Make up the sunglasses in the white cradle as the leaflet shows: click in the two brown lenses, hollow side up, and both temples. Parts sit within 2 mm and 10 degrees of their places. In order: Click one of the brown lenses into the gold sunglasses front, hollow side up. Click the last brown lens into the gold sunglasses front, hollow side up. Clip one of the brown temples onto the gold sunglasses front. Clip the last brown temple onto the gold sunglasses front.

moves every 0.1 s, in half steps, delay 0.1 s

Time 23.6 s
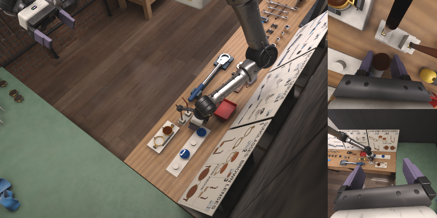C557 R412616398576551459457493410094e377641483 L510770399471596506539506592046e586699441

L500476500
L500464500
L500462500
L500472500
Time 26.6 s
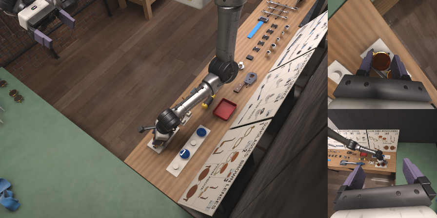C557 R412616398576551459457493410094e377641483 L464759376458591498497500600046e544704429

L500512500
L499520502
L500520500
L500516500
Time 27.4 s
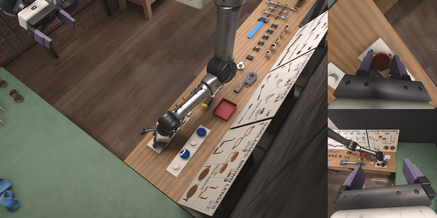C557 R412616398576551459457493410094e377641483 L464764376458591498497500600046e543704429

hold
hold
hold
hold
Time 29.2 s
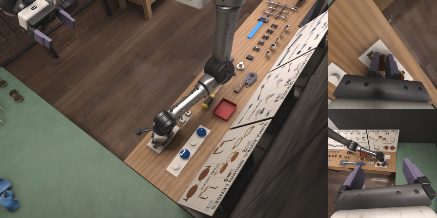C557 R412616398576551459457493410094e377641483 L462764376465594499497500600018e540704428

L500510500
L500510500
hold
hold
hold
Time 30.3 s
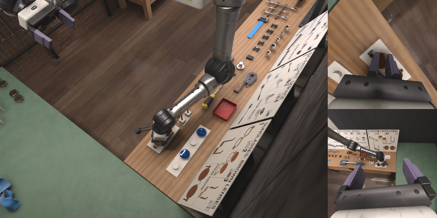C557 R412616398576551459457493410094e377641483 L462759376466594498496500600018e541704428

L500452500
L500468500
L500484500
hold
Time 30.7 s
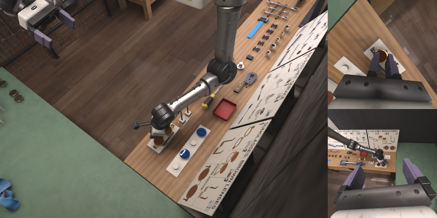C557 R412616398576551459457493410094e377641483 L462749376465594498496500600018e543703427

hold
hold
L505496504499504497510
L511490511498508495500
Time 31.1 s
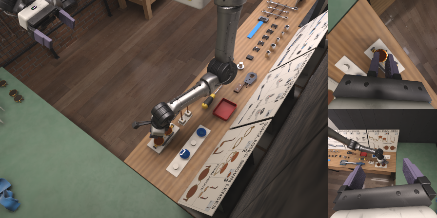C557 R412616398576551459457493410094e377641483 L462749376466594498497500600018e543703427

L524482522496516488500
L534478530496522483500
L540472534493526478500
L544468538494528476500
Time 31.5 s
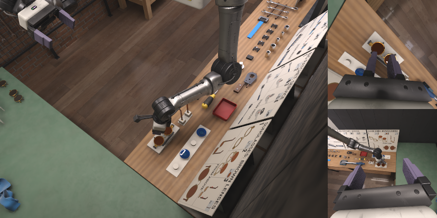C557 R412616398576551459457493410094e377641483 L468745380474597499509503600028e547703426

L545464540492530476500e533496493
L547466541492530476500e531494492
L547466541494530476500e529492490
L547466539495530474500e529490485
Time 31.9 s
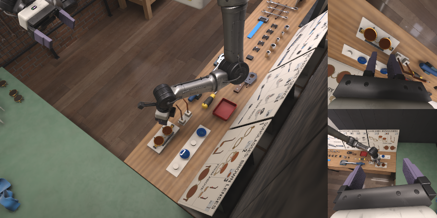C557 R412616398576551459457493410094e377641483 L477737389491600497531506595028e554702424

L549468540493530474500e530490488
L550472544492530476500
L549484546493528478500
L548498544495524479500
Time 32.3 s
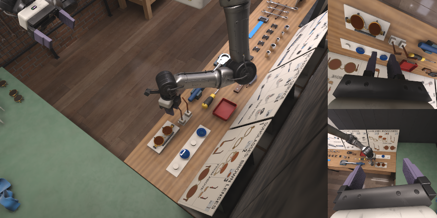C557 R412616398576551459457493410094e377640483 L487731398507599492551504586028e561700422

L539510534497518484500
L526514522497512490500
L512514513
L504510506
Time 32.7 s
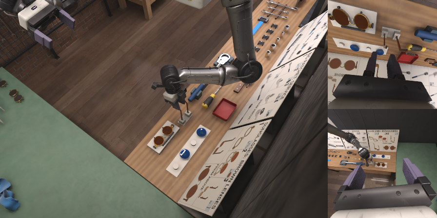C557 R412616398576551459457493410094e377641483 L494733404515598487561501579028e567699422

L502504501501500498500
hold
L500500500
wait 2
L500512500
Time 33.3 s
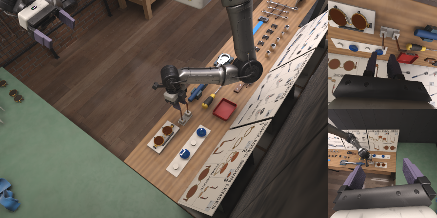C557 R412616398576551459457493410094e377641483 L495734404516598488561500579028e567699423

L500526500
L497544501
L498554499
L500552500499498502500
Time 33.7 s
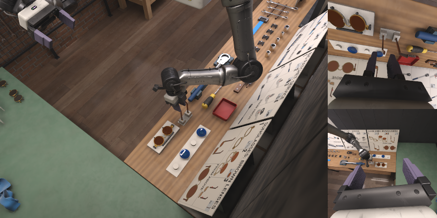C557 R412616398576551459457493410094e377641483 L494739404516598488561500579028e567699424

L500540500
L499526502
L499514502
L500506500
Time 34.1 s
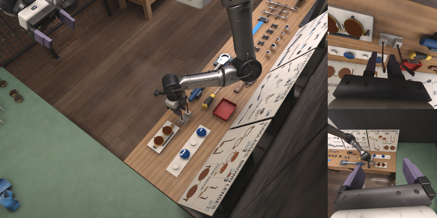C557 R412616398576551459457493410094e377641483 L494747404515598488560500580028e567700425

hold
hold
L500500500500500500472
hold
hold
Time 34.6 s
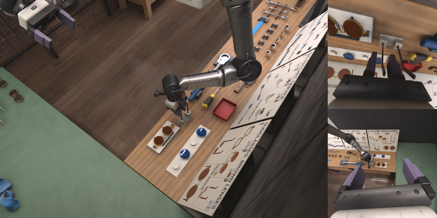C557 R412616398576551459457493410094e377641483 L494748404515598488560501580028e567700426

hold
hold
hold
hold
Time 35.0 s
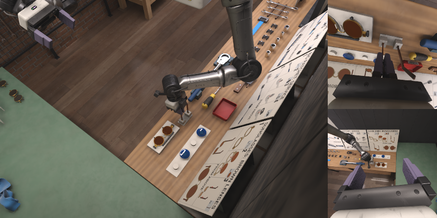C557 R412616398576551459457493410094e377641483 L494748404515598488560501580005e567700426

hold
L500498500
L500492500
L500482500
L498468499
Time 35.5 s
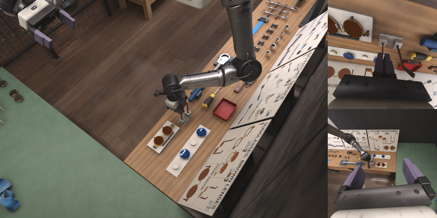C557 R412616398576551459457493410094e377641483 L494747404515598488560501580003e568700425

L498460499
L499462502
L499470502
L500482500
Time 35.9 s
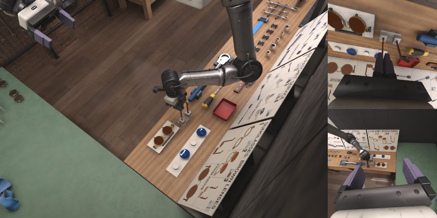C557 R412616398576551459457493410094e377641483 L494740405515598488560501580003e568700424

hold
hold
hold
L492500493
L482498480
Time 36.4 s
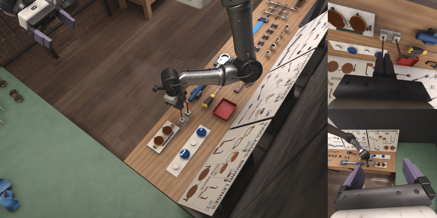C557 R412616398576551459457493410094e377641483 L494738404515598488560500580003e567699423

L465498463
L451498449502502501500e446500478
L438496436e434498471
L431494427
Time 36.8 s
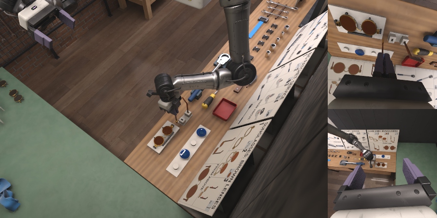C557 R412617398576551459457493410094e377641483 L486738396515598489561500579003e560699420

L429494422499500502500
L428494424501502503500
L433496428
L437498434
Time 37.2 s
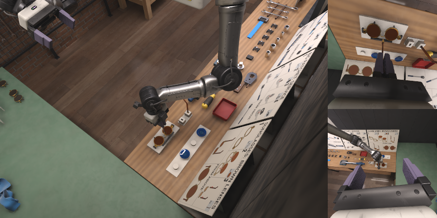C557 R412616398576551459457493410094e377641483 L472737380515598489562499579003e544696412

L449502447
L465506463499502502500
L482512480
L494514493
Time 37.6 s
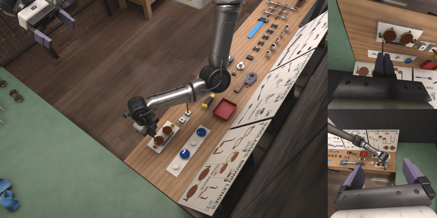C557 R412616398576551459457493410094e377641483 L462738370514598489562500578003e532692407

L498510499
L501508498
hold
hold
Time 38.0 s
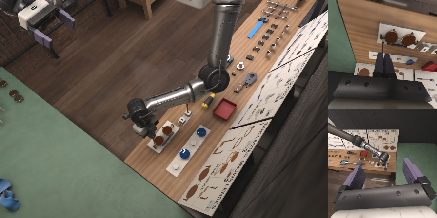C557 R412616398576551459457493410094e377641483 L462740370514598489562500578003e531691407

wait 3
L500502500
L498504499
L498508499
L498510499
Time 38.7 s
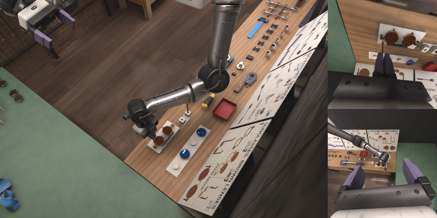C557 R412616398576551459457493410094e377641483 L462740370514598489562500578003e530691407

L500510500
hold
L499502502
L500502500
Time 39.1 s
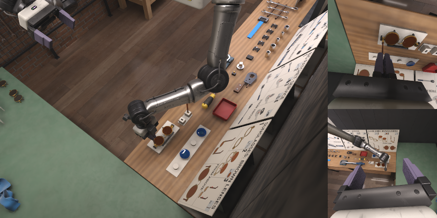C557 R412616398576551459457493410094e377641483 L462742370514598489562500578003e530691407

hold
L500500500
hold
L500502500
L500506500
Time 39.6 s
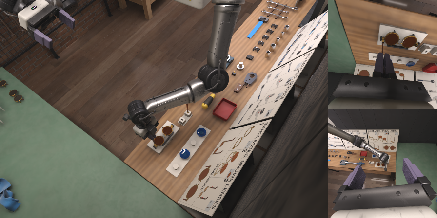C557 R412616398576551459457493410094e377641483 L461742370514598489562500578003e530692407

L500508500
L500508500
L500506500
hold
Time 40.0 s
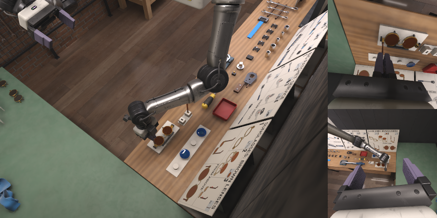C557 R412616398576551459457493410094e377641483 L461743370514598489562500578003e530692407

hold
L500502500
L500500500
L500496500
hold
L500496500
hold
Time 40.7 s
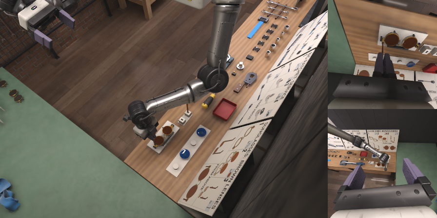C557 R412616398576551459457493410094e377641483 L461743370514598489562500578003e530692407

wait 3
L500502500
hold
L500502500
L500502500500500500514
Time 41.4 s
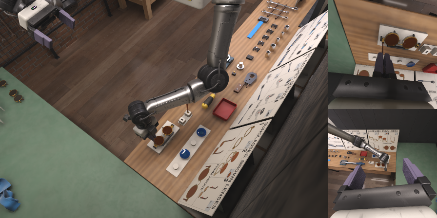C557 R412616398576551459457493410094e377641483 L462743370514598489562500578003e530692407

L500502500500500500513
hold
hold
hold
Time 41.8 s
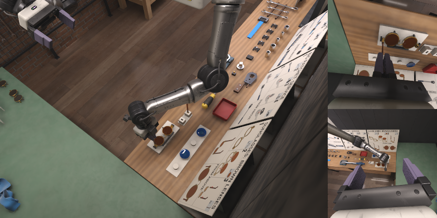C557 R412616398576551459457493410094e377641483 L462743370514598489562500578005e530692407

hold
hold
hold
L500480500500500500512
L500458500
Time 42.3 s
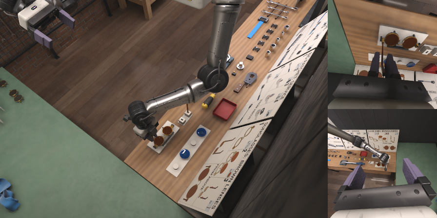C557 R412616398576551459457493410094e377641483 L462743370514598489562500578016e530692407

L502434501
L508424507
L529440532
L550466555
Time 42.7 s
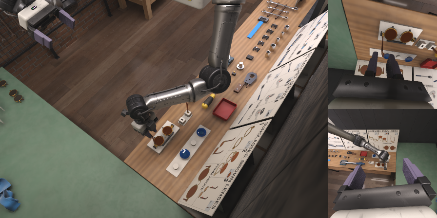C557 R412616398576551459457493410094e377641483 L462731370514598489562500578028e532690405

L569490577501498498500
L577498584e577532544
L580502588499498497500
L580502588
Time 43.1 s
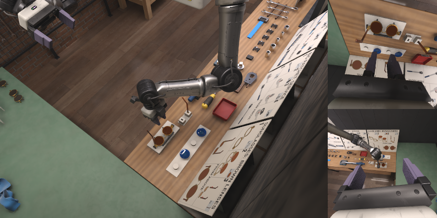C557 R412616398576551459457493410094e377641483 L474726384514598489562501579028e546695410

L580502588
L580504588501500498500
L578506587
L572510581499498497500
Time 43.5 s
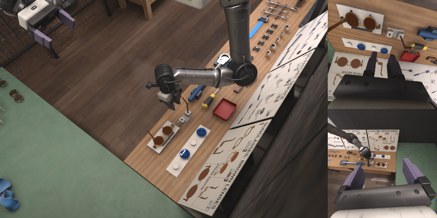C557 R412616398576551459457493410094e377641483 L491727402514598488561501579028e563699420

L551524558
L530536533
L512532513
L505520504
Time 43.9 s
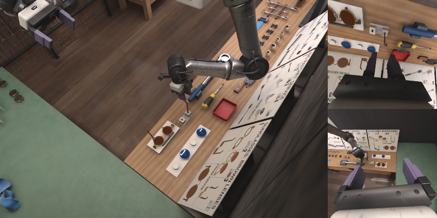C557 R412617398576551459457493410094e377641483 L502731414515598487561501580028e575699427

hold
L498502499
hold
hold
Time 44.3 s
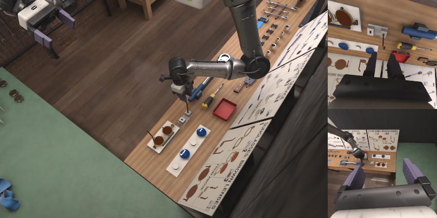C557 R412616398576551459457493410094e377641483 L502734415516598487561501580028e576699428

hold
L500512500
L500526500
L500544500503498499500
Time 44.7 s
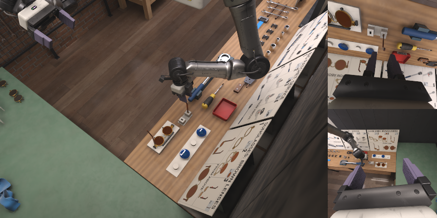C557 R412616398576551459457493410094e377641483 L502735415516598487561501580028e576699428

L501554498
L500552500
L502542501500498500500
L500526500
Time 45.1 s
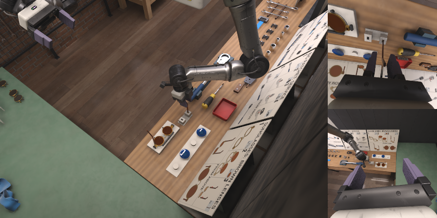C557 R412616398576551459457493410094e377641483 L502745415516598489560499580028e576699429

L500514500
hold
L500502500
L500500500500500500472
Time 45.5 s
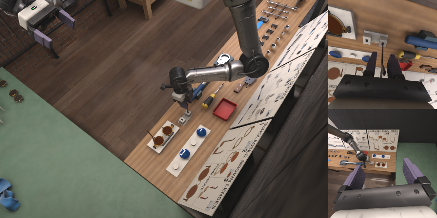C557 R412616398576551459457493410094e377641483 L502748415516598489559499581028e576700430

hold
hold
hold
hold
hold
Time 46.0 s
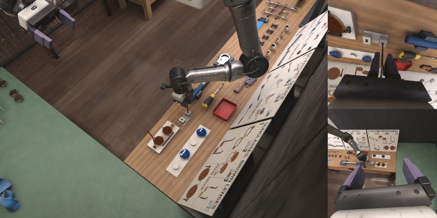C557 R412616398576551459457493410094e377641483 L502748415516598489559499581011e576700430

hold
hold
L500498500
L500492500
L500482500
